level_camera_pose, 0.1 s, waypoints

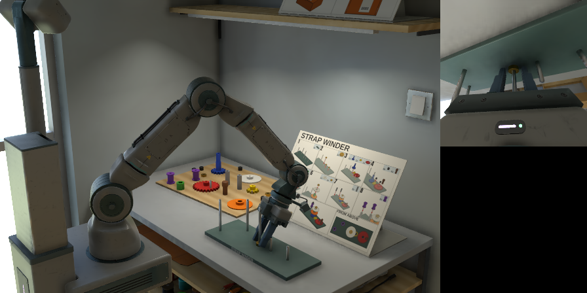R 111 763 1481, -44 88 -18, 38 0 -93, 31. Base. Camera 793, 0 30 95, 100 1 0
R528691620456588482538500407031 B500500500

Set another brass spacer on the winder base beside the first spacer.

R528680620456588482538500407031
